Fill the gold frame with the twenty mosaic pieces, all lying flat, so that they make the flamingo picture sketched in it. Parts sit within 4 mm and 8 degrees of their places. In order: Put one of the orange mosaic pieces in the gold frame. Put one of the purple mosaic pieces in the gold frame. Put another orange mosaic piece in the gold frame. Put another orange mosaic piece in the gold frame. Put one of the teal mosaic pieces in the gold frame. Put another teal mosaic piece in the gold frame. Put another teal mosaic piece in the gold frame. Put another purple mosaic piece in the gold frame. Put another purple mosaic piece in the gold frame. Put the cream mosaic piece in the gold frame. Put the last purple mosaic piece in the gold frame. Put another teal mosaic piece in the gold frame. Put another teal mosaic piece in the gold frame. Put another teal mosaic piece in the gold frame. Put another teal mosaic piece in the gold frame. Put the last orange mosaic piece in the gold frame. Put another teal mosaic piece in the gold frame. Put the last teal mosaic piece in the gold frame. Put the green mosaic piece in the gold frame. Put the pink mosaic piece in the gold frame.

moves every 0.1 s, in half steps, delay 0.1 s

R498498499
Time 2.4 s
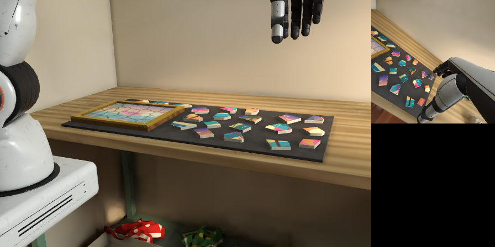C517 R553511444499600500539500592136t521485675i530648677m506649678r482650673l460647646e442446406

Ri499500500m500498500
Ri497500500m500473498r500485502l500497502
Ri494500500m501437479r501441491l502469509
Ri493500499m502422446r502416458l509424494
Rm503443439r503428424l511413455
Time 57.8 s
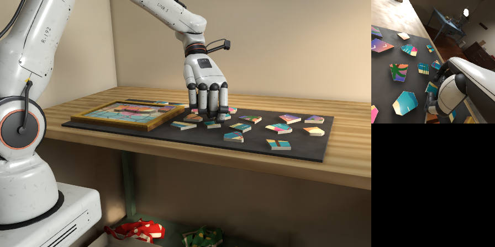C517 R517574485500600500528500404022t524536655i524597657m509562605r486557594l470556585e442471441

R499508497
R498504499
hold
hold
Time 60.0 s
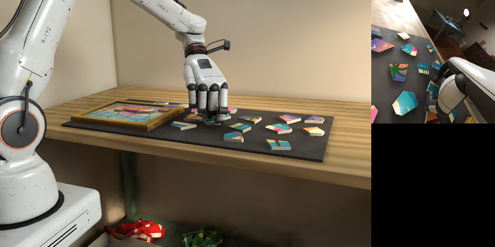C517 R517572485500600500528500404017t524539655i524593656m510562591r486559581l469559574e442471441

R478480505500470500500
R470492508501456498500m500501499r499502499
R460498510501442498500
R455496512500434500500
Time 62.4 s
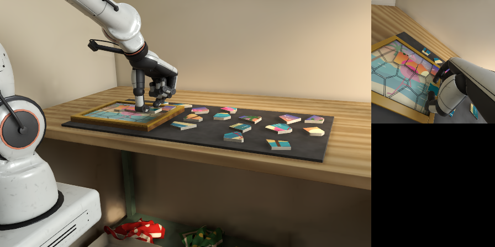C517 R472568500502600500546499589018t524539655i524593656m509564589r485561579l469560572e404459394

hold
hold
hold
R502504501501500503500
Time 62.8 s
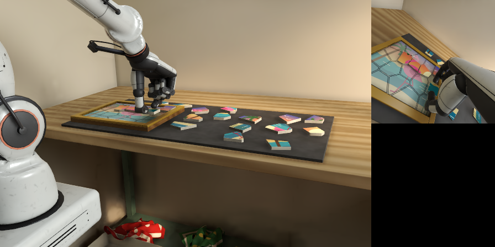C517 R471569500501600500542499591018t524539655i524593656m509564589r485561579l469560572e405459395

R502510501
R500514500
R501514498
R501512498
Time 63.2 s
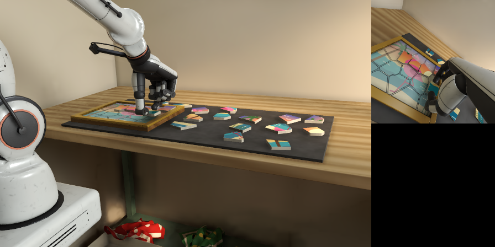C517 R471571500499600501542500591018t524539655i524593656m509564589r485561579l469560572e406459396

R500508500t501507498i501494498
Rt500502499i500498499
Rt500499500i500501500
Rt500498500
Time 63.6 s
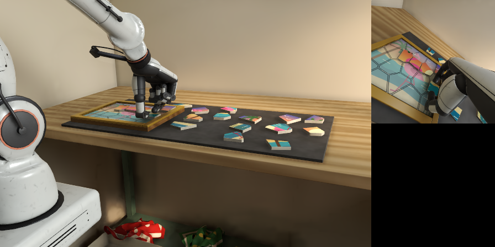C517 R471573501499600501542500591018t524539655i524593657m509564589r485561579l469560572e406459397

Rt500497500i500502500
Rt500499500i500503500m500499505r500498503l501498503
Rm500498510r501496505l500498504
Rm500497511r500497510l501497508
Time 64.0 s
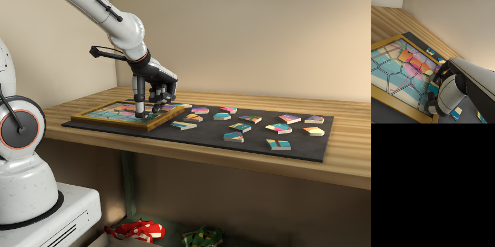C517 R471573501499600501542500591021t524537655i524595657m510564590r485561580l469559573e406459397

Rm499499510l500499505
Rm499500506r500500506l501499503
Rm499501504r500500503l501500502
Rm500500502r500500503l501500502
